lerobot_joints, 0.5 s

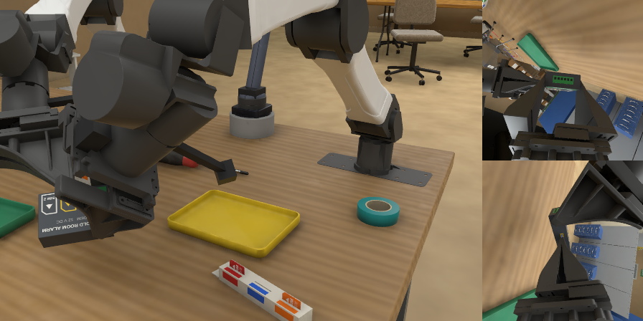R joints 30 45 69 10 73 83, 566 98 116, 54 65 -53, 39 36 84, 0. L joints 4 49 49 58 45 -19, 565 151 96, 23 -73 -64, 61 62 -49, 55. Camera 886 540 350, -78 -50 -37, -54 84 0
{"right_j1.pos": 29.9, "right_j2.pos": 44.9, "right_j3.pos": 69.4, "right_j4.pos": 9.5, "right_j5.pos": 72.6, "right_j6.pos": 83.0, "right_grip.pos": 0, "left_j1.pos": 4.3, "left_j2.pos": 49.4, "left_j3.pos": 49.1, "left_j4.pos": 57.9, "left_j5.pos": 44.6, "left_j6.pos": -18.9, "left_grip.pos": 74}

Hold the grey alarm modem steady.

{"right_j1.pos": 29.9, "right_j2.pos": 45.6, "right_j3.pos": 68.0, "right_j4.pos": 10.4, "right_j5.pos": 72.6, "right_j6.pos": 82.9, "right_grip.pos": 0, "left_j1.pos": 4.2, "left_j2.pos": 49.4, "left_j3.pos": 49.0, "left_j4.pos": 58.0, "left_j5.pos": 44.5, "left_j6.pos": -18.9, "left_grip.pos": 60}
